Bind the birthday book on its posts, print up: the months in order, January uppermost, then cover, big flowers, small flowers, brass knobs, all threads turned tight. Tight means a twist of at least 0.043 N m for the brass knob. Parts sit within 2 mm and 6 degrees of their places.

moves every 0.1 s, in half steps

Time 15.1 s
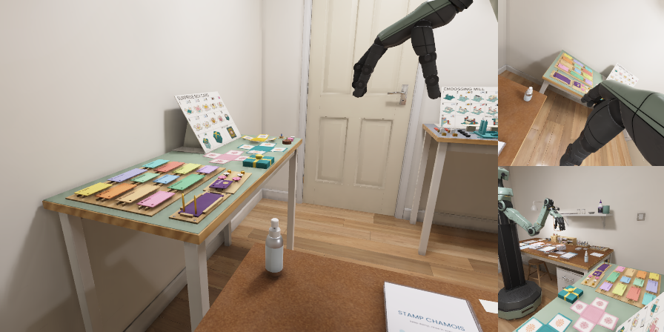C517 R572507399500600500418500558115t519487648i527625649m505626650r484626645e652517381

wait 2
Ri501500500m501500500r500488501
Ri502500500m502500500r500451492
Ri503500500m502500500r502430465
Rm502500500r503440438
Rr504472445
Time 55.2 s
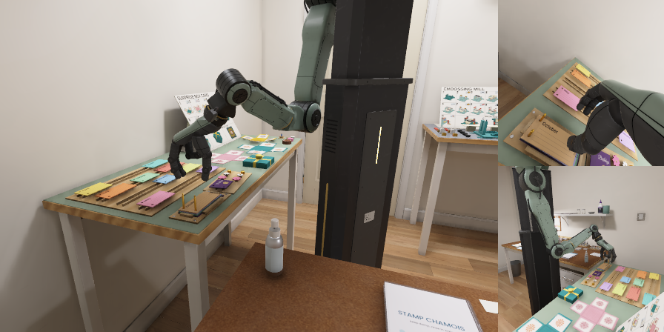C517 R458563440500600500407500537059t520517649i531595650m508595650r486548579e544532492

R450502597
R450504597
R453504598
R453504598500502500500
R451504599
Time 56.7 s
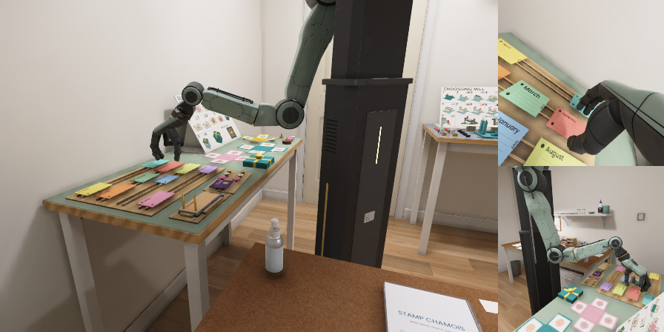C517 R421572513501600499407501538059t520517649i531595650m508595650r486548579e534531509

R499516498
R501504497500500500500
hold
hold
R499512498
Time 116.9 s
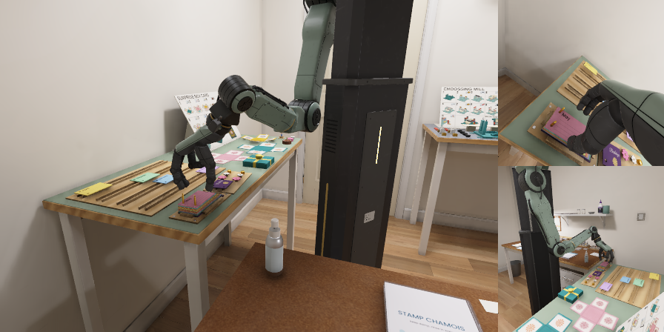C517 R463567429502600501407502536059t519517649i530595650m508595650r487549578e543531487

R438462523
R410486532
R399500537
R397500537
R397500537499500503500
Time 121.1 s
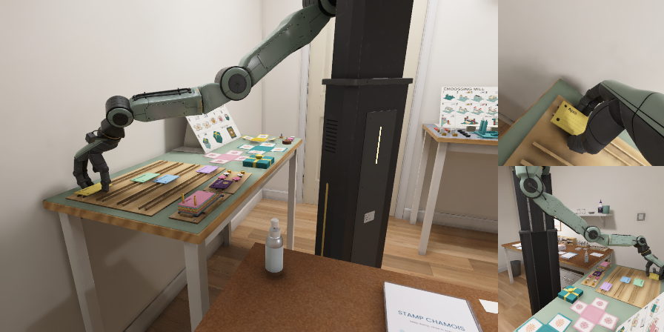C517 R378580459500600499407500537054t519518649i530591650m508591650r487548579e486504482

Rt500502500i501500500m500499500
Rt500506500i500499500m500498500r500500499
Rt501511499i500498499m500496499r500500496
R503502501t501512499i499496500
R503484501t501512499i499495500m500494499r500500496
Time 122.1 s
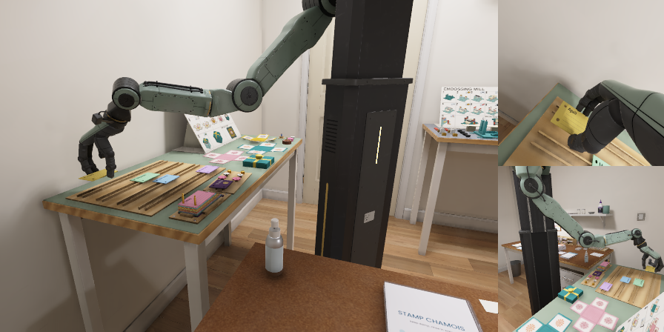C517 R387567456500600499407500537051t519519649i531590650m508590650r487549571e495513483

R593492466
R601496463r500501497
R605496462
R605496462
R602498462r500501499
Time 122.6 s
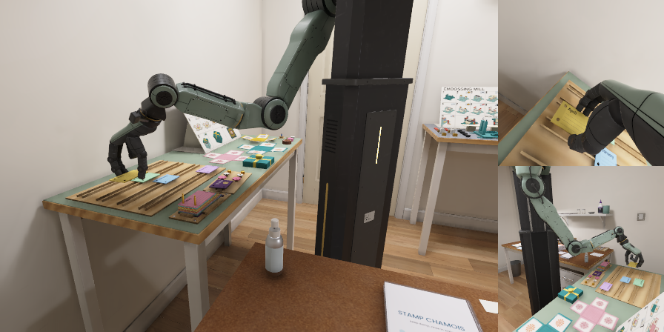C517 R413565447499600499407500537051t519519649i531590650m508590650r487550568e515528483

R604498461
R604498461
R604498461
R604498461
R605496462
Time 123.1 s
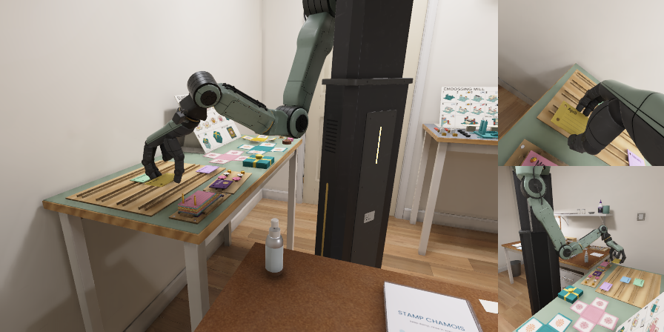C517 R444564436499600499407500537051t519519649i531590650m508590650r487551567e532535484

R601496463
R596498463
R576508473
R545522484
R519524492
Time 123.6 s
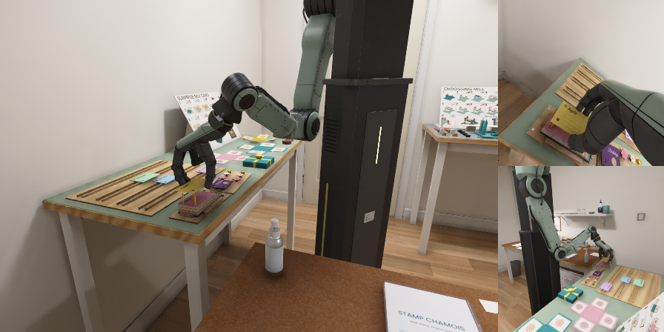C517 R463566429499600500407500537051t519519649i531590650m508590650r487551567e543538486

R505512497
hold
hold
hold
R502500499501502502500
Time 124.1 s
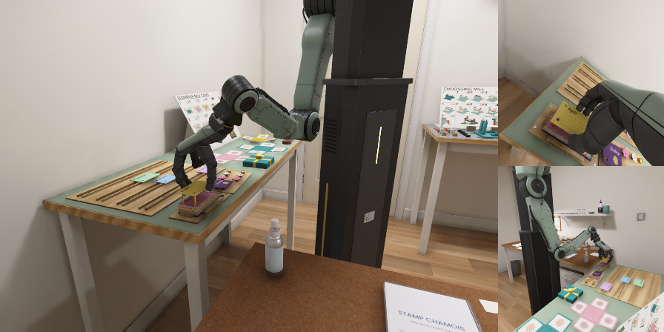C517 R464567429500600500407500537051t519519649i531590650m508590650r487551567e543538486

R503500498
R503504498499502503500
R503510501
R501514502500500500500
R498514501
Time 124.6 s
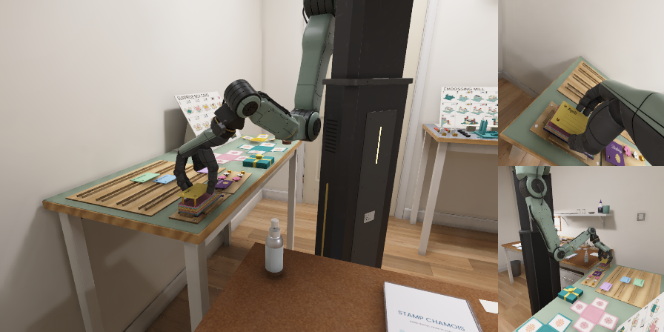C517 R464569428499600500408499538051t519519649i531590650m508590650r487551567e544538487

R498510501
hold
hold
hold
R500508500
R500516500
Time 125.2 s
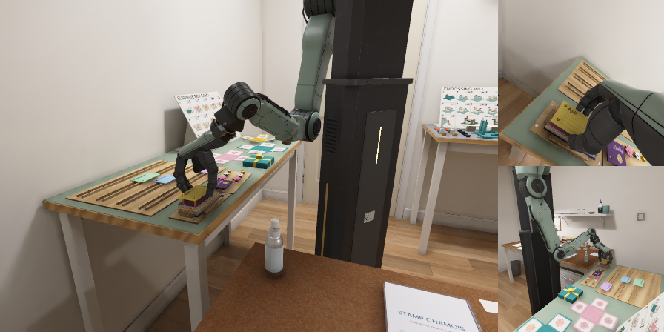C517 R464571428499600500408499538051t519519649i531590650m508590650r487551567e544539487

R500520500
R500518500t502511499
hold
hold
hold
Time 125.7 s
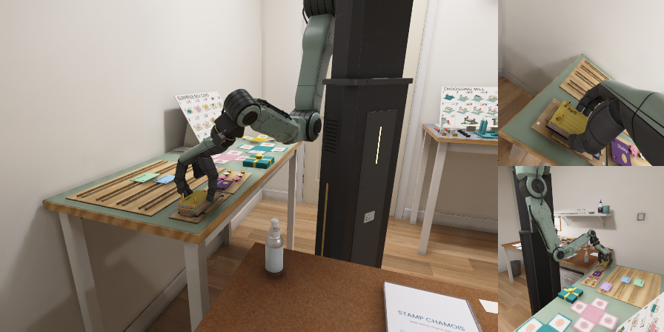C517 R464574429499600500408499538051t520519649i531590650m508590650r487551567e544539488

hold
Rt500506500i500497500m500497500
Rt499500500i500499500m500499500
Rt500499500i500501500m500501500
hold
Rt501500500i500502500m500502500
Rt500499500
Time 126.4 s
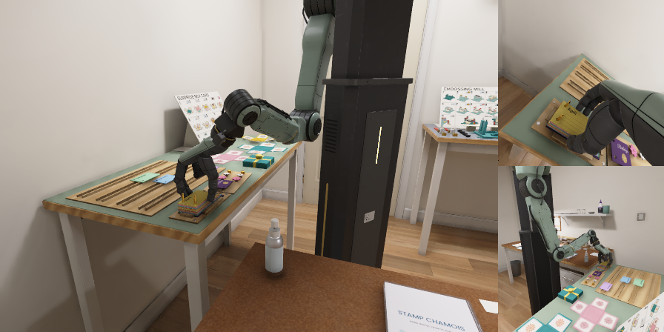C517 R464574428499600500408499538055t520517649i531592650m508592650r487551567e544539488

Rt500497500i500503500m500503500
Rt500498500i500502500
Rt499500500i500502500m500503500r500498505
Rt500501500m500501500r500499506
R500492500r500499508
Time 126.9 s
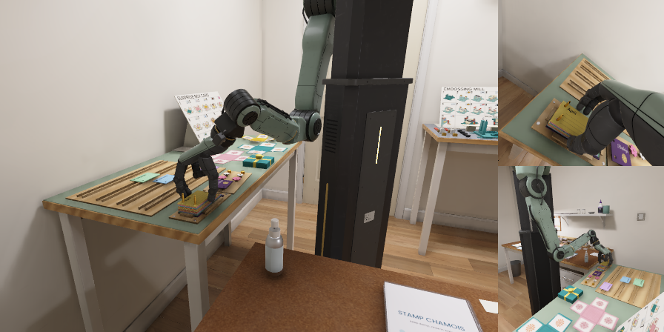C517 R464574429499600500408499538059t520516649i531594650m508595650r487550572e544539488

R500474500t500501500r500499507
R495456506r500499506
R484448518
R465458538
R445480557
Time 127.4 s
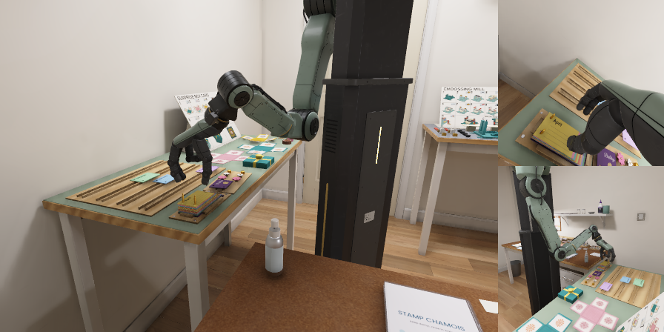C517 R460564433499600500408499538059t520517649i531594650m508595650r487549579e542538487

R434496570
R431502573
R431504573
R431504573500500500500
R433504572
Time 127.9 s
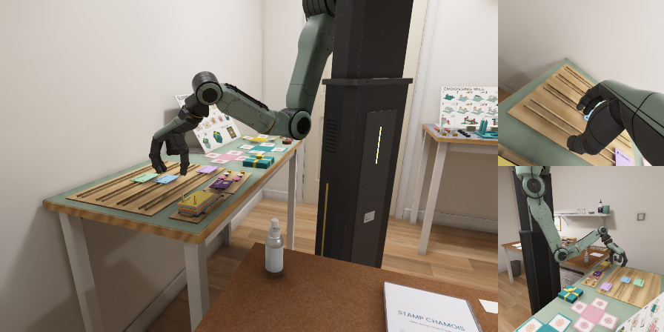C517 R439564455500600499408500538059t520517649i531594650m508595650r487549579e536538492

R431504573501498502500
R431504573
R431502573
R430504572500500500500
R432506571
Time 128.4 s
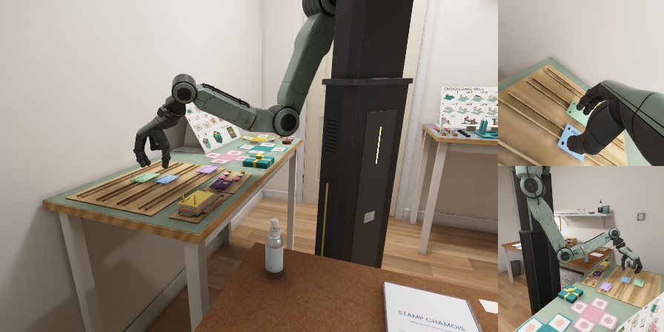C517 R420565475501600499407501537059t520517649i531594650m508595650r487549579e527536496

R437512567
R446526559
R462534540
R482538517
R495530503
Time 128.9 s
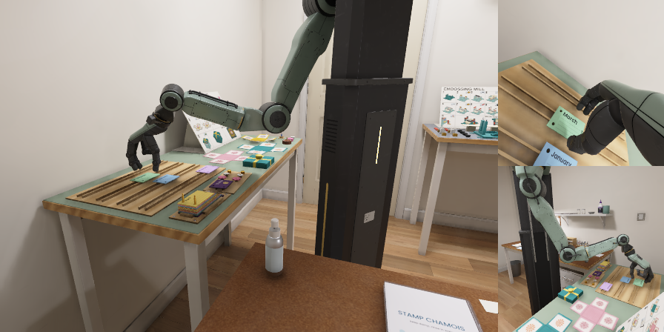C517 R409573486501600499407501537059t520517649i531594650m508595650r487549579e520533500

R500514500
hold
hold
R502514499
R502528499
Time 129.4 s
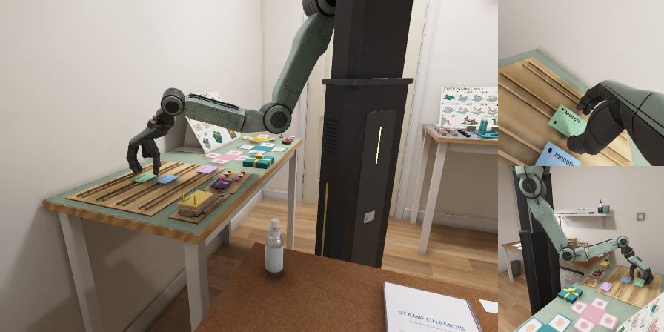C517 R409575486500600500407500537059t520517649i531594650m508595650r487549579e521534500

R502528499502502499500
R500522500
R500512500
Ri500501500
Rm500501500
hold
Rt500502500i500498500m500498500
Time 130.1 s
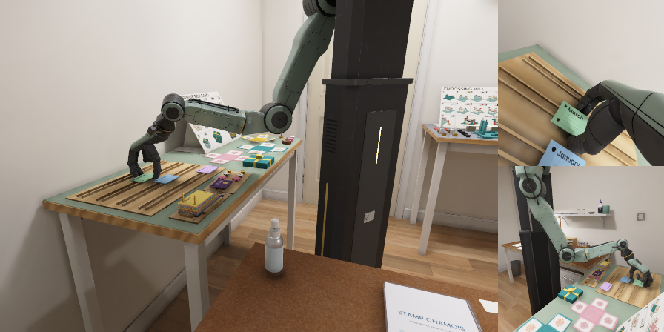C517 R409580486500600500407500538058t520517649i531594650m508595650r487549579e521534500

Rt500505500i500495500m500495500
hold
Rt500505500i500495500m500495500
Rt500501500i500499500m500499500
Rt500505499i499498499m500498499r500500499
Rt500509499i499497500m500497499r500500496
Rt500511499i499495500m500495499
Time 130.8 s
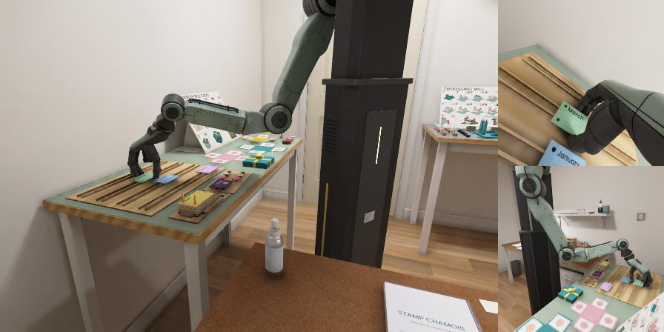C517 R409580486500600500407500538053t520519649i531591650m508591650r487549578e521534500

R501500502i500495500r500500496
R503484501t500511499i500494499m500494499r500500497
R505462497r500500497
R513444484r500501497
R529440468
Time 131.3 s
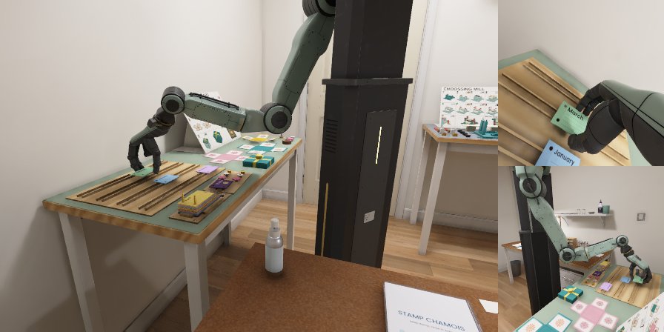C517 R411572485500600500407500538051t519520649i531590650m508590650r487549572e521534499

R549458447r500501497
R565480432
R574492423t501511499r500501497
R576494419
R576496419
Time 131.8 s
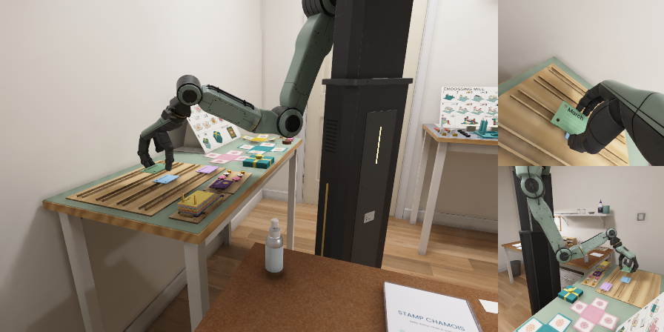C517 R426566469500600500408500538051t519519649i531590650m508590650r487551569e531537495

R576498419
R574496420
R576496419499500498500
R576496419
R576496419
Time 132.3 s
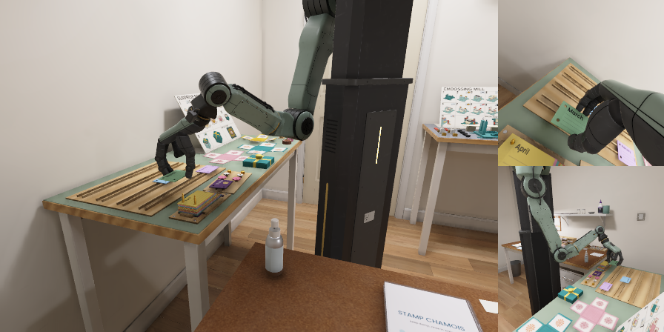C517 R449564445500600500408500538051t519519649i531590650m508590650r487551568e539538490

R572496422
R566498426
R545512450
R524524474
R509518492
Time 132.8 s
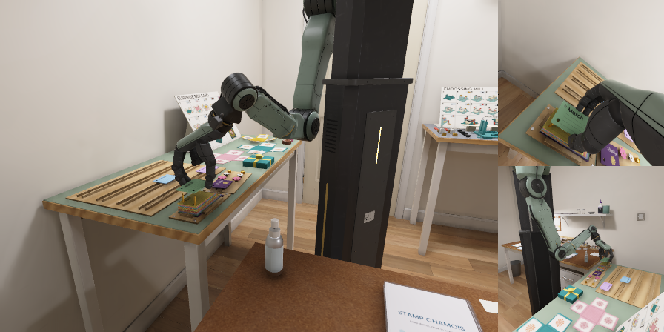C517 R464566429500600501408500538051t519519649i531590650m508590650r487551568e543538486

hold
R500502500
hold
R500500500
Rt502512498m499495499r500501499
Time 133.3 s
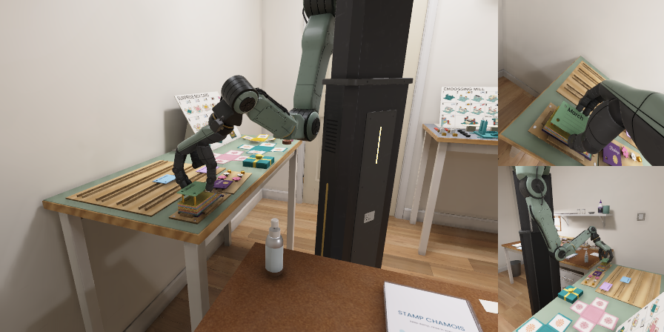C517 R464567429501600500408500538051t520519649i531590650m508590650r487551568e543538486

hold
R501498497499502498500
R502502496
R502508499
R501514502
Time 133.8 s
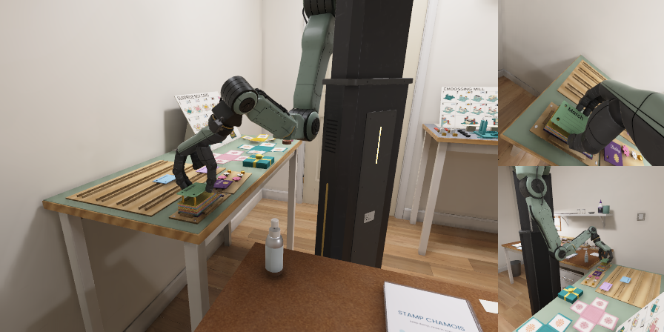C517 R464568428501600500408501539051t521520649i531590650m508590650r487552567e542538486

R500514500
R500510500
R500506500
R500502500
Rt500511499
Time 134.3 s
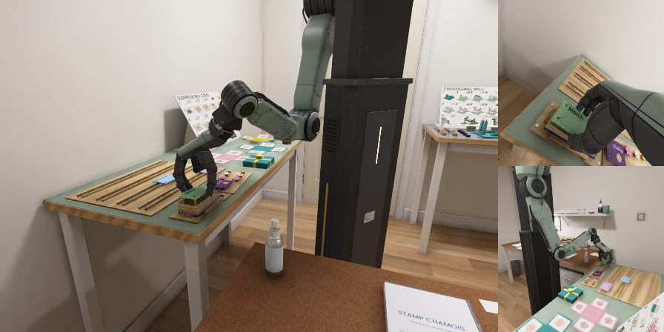C517 R464570428501600500408501539051t521520649i531590650m508590650r487552567e543538486

hold
hold
R501498502
hold
R499500498
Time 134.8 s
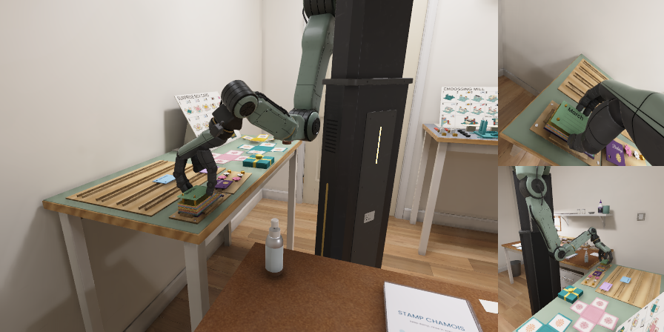C517 R464570429501600500408501539051t520520649i531590650m508590650r487552567e543538486

hold
R497500499
R500500500
R503502501
R504502499
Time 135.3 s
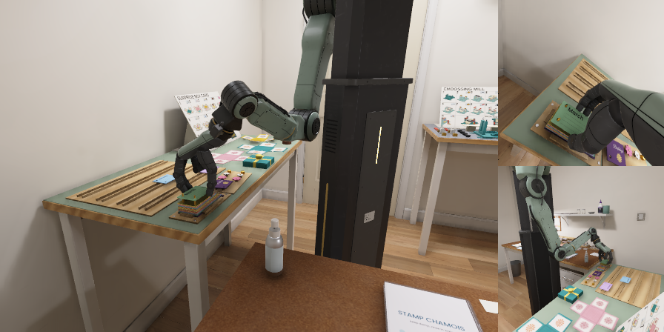C517 R464570428501600500408501539051t520520649i531590650m508590650r487552567e543538486

R500500500
R498500501
hold
hold
R500512500
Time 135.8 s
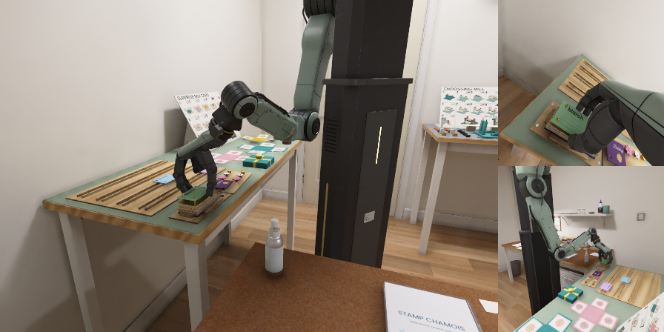C517 R464571428501600499408501539051t520520649i531590650m508590650r487552567e543538486

R500524500
R500518500
hold
hold
Rt500508499i499496500m500496499
Rt500503500i500499500m500499500
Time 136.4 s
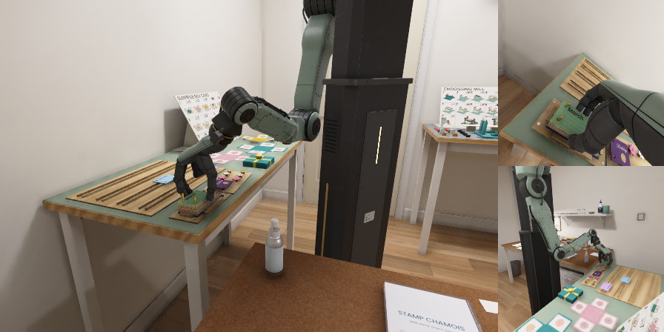C517 R464574428501600500408501539052t520520649i531590650m508590650r487552567e543538487

Rt500499500i500501500m500501500
hold
Rt500499500i500501500m500501500
Rt500499500i500501500m500501500
Rt500497500i500503500m500503500
hold
Rt500499500r500498503
Rt500501500i500501500r500497507
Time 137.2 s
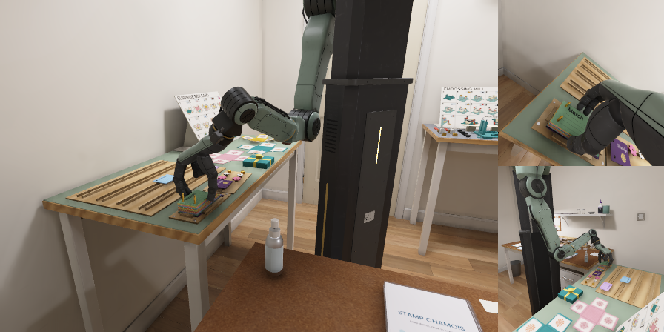C517 R464574428501600500408501539060t520516649i531594650m508595650r487551569e543538487

R501498502r500497509
R501482502r500498507
R501464504r500500505
R499452520r500500503
R499452542r500500502
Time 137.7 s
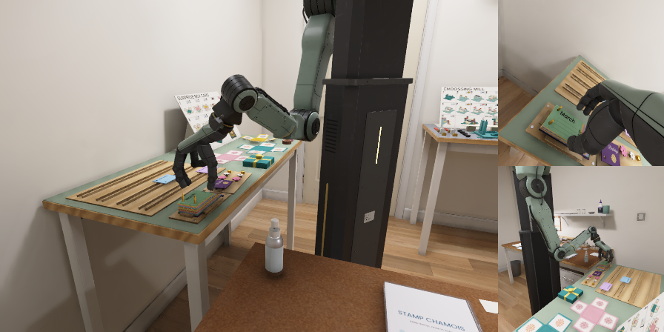C517 R464566432501600499408501539059t520517649i531595650m508595650r487548579e543538487

R499472569
R497494592r500500501
R496504600
R497504602
R497504599501500502500
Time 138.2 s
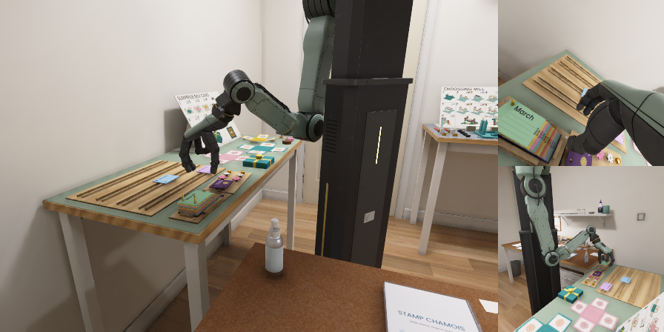C517 R463564457501600499408502539059t520517649i531595650m508595650r487548580e550542500

R497504599
R497504599
R497504599501498502500
R497506599
R497504599
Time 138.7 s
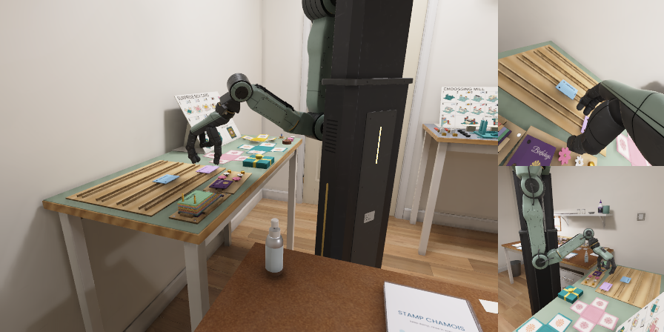C517 R462565485501600499407501537059t520517649i531595650m508595650r487548580e562543510

R497504599
R496508597503500501500
R497520584
R497532567
R498538540
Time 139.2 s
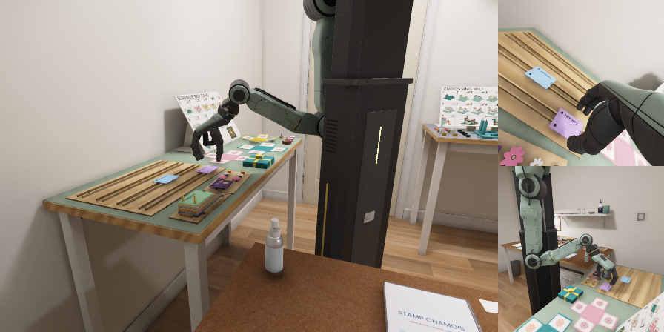C517 R461570507501600499407501537059t520517649i531595650m508595650r487548580e570542511

R499536516
R499524503
hold
hold
hold
R500512500
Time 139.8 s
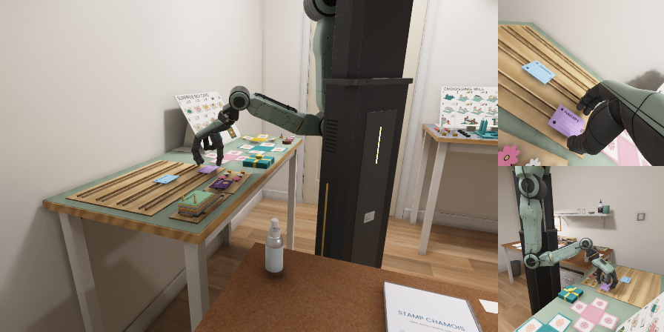C517 R461574508501600500407501537059t520517649i531595650m508595650r487548580e572542511

R500526500
R500528500
R500520500
R500512500
hold
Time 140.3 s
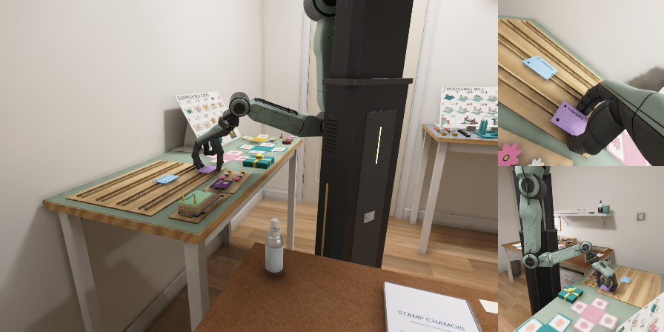C517 R461580508500600500407500537058t520517649i531594650m508594650r487548580e573542511

Rt500501500i500501500
Rm501501500
Ri500499500m501500500
Rt500504500i500496500m500496500
Rt500505500i500495500m500495500
Ri500495500
Rt500501500i500495500m500499500
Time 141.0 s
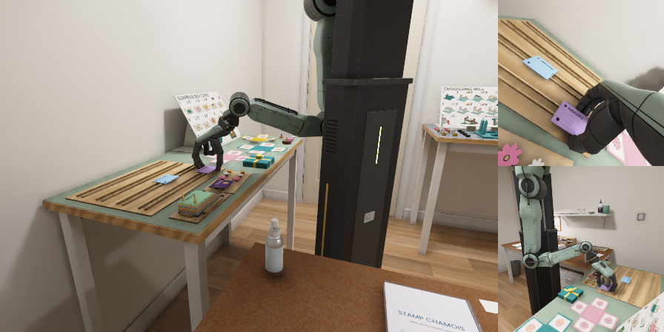C517 R460580508500600500407500537054t520518649i531591650m508591650r487548580e573542511

Ri499500500
Rt500505500i499498500m500498500r500500499
Rt500510499i499497499m500496499r500500497
Rt501512498i500496499m500495499r500500496
R502490499
R501470497t501511499i500495500m500495499r500500497
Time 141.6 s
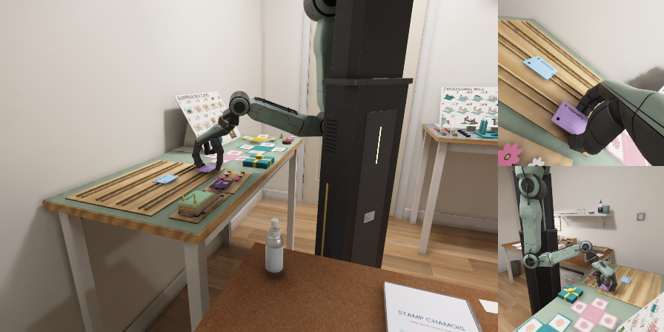C517 R461578508500600500407501537051t520520648i531591650m508591650r487548576e573542511

R499450484r500500497
R502440464i499494500r500500497
R502450436r500501497
R504474410r500501497
R503488394
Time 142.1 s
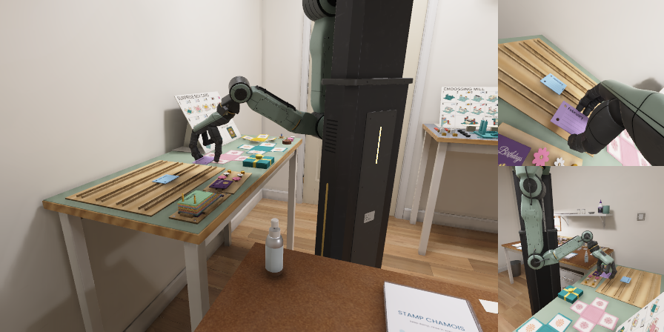C517 R462566492500600500407500538051t519520649i530590650m508591650r487549571e567542512

R503494391r500501497
R503496391
R503496391
R504496388r500502498
R504494388
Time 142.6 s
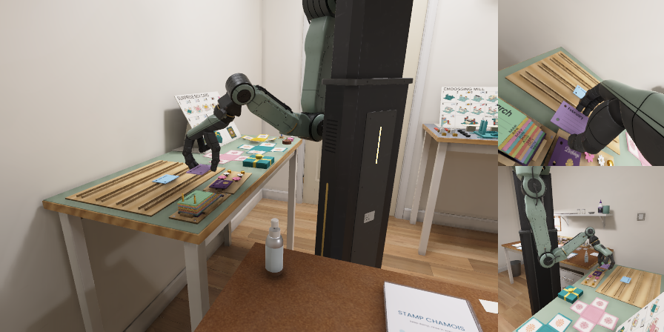C517 R463565461500600501407500538051t519520649i530590650m508590650r487551568e555542505

R503494391
R503494391
R504494396497500499500
R503496401
R503508426
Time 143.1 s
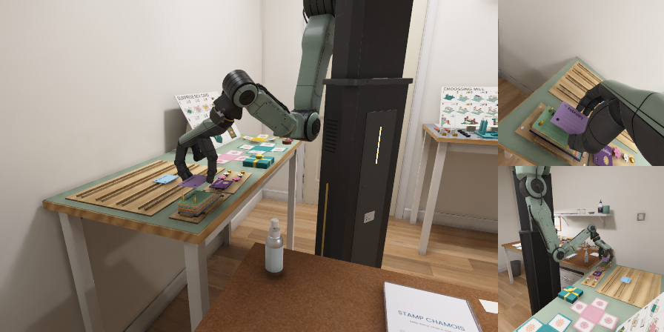C517 R464564432500600500407500538051t520520649i530590650m508590650r487552567e544539489

R502522457
R500520483
hold
hold
hold
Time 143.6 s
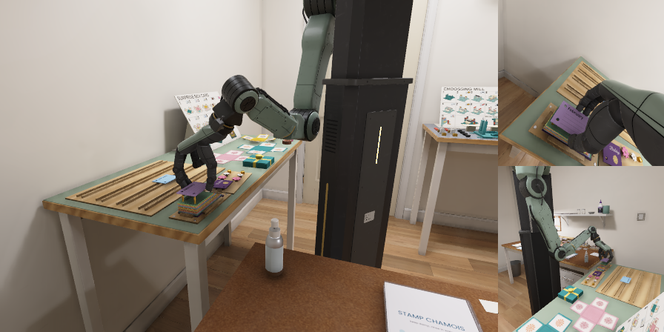C517 R464567429500600500407500538051t519520649i530590650m508590650r487552567e543538486

R503500501498500501500
R504500499495502503500
R503506501
R500512500
R500514500
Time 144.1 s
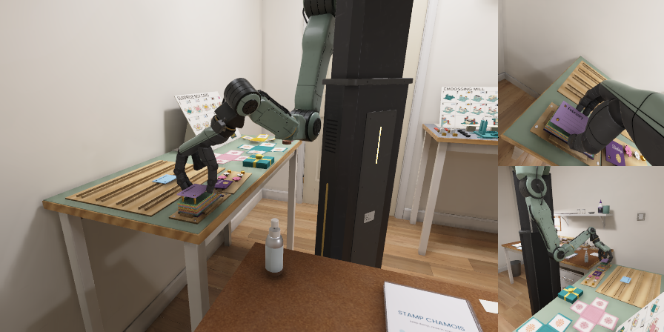C517 R464569428499600497408500539051t519520649i530590650m508590650r487552567e544539487

R500514500
hold
hold
R500500500
hold
R500502500
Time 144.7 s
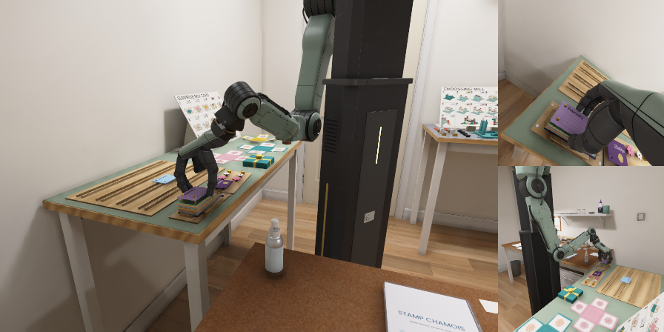C517 R464570428499600497408500539051t519520649i530590650m508590650r487552567e544539488

R500510500
R501518502
R500514500
hold
hold
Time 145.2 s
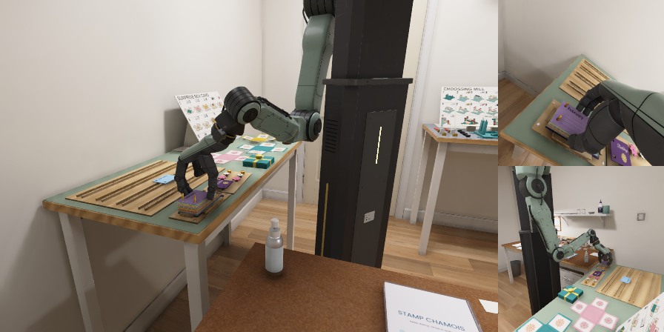C517 R464573428499600497408500539051t519520649i530590650m508590650r487552567e545539488

hold
Rt500505500i500497500m500497500
Rt499500500i500499500m500499500
Rt500499500i500501500m500501500
hold
Rt501500500i500502500m500502500
Rt500499500
Rt500497500i500503500m500503500
hold
Rt500499500i500503500r500498505
